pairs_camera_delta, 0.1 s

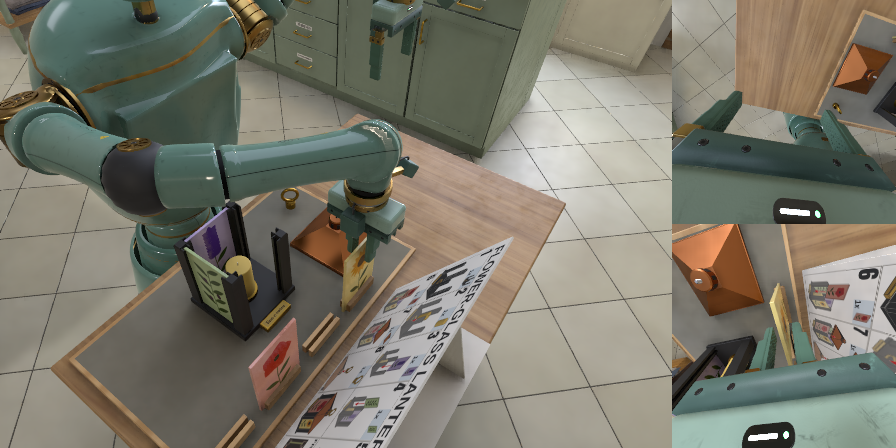R 43 42 768, -2 67 74, 81 45 -38, 24. L 110 -323 912, -2 67 74, -57 60 -56, 110. Base. Camera 743, 2 -67 -74

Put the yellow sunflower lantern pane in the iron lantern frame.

R: position x=+0 y=+8 z=+10 rotation rx=+0.0 ry=+0.1 rz=+0.0 | L: position x=+0 y=+0 z=+0 | base forward=+0 left=+0 turn_left=+0.0
